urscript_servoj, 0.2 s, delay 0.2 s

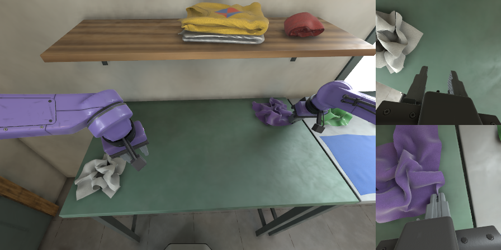R joints 122 62 44 83 -61 -63 30, 614 -446 17, 38 1 -93, 3 -100 0, 2. L joints 148 46 49 133 89 80 -107, 391 152 101, 20 -1 -98, 42 -90 9, 40. Torso joints 604. Base. Head 0 48. Camera 128 1 519, 67 0 -74, 0 -100 0
servoj([2.1342, 1.0850, 0.7684, 1.4456, -1.0646, -1.1033, 0.5320]) # right
rq_move(250) # right
servoj([2.5813, 0.8114, 0.8631, 2.3138, 1.5491, 1.3972, -1.8588]) # left
rq_move(147) # left
set_torso([0.604])
set_base([0.000, 0.000, 0.0000])
set_head([-0.0004, 0.8366])

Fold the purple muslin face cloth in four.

servoj([2.2821, 1.1840, 0.7073, 1.5877, -1.0834, -1.2248, 0.7318]) # right
rq_move(253) # right
set_base([0.000, 0.000, 0.0004])
